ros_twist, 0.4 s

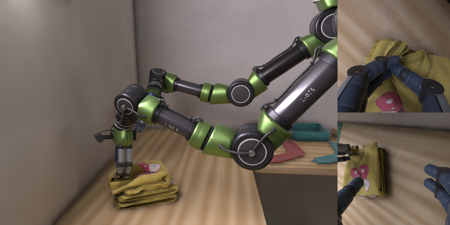R 727 -10 171, 18 58 -80, 48 -76 -44, 89, tips 0 -54 146, 12 52 147, -12 53 147. L 692 234 85, 1 19 -98, 70 -70 -13, 0, tips 0 3 145, 12 1 145, -12 -6 149. Base. Camera 283 991 467, 31 -92 -23, -95 -31 -3

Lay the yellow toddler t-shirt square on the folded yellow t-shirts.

right_twist: {linear: {x: 0.000, y: 0.000, z: 0.000}, angular: {x: 0.00, y: 0.00, z: 0.00}}
right_gripper: {position: 0.089}
right_thumb: {thumb_x: 0.000, thumb_y: 0.000, thumb_z: 0.000}
right_index: {index_x: 0.000, index_y: 0.000, index_z: 0.000}
right_middle: {middle_x: 0.000, middle_y: 0.000, middle_z: 0.000}
left_twist: {linear: {x: -0.023, y: 0.027, z: -0.016}, angular: {x: -0.09, y: -0.16, z: -0.08}}
left_gripper: {position: 0.000}
left_thumb: {thumb_x: 0.000, thumb_y: 0.000, thumb_z: 0.000}
left_index: {index_x: 0.000, index_y: 0.000, index_z: 0.000}
left_middle: {middle_x: 0.000, middle_y: 0.000, middle_z: 0.000}
cmd_vel: {linear: {x: 0.000, y: 0.000}, angular: {z: 0.000}}
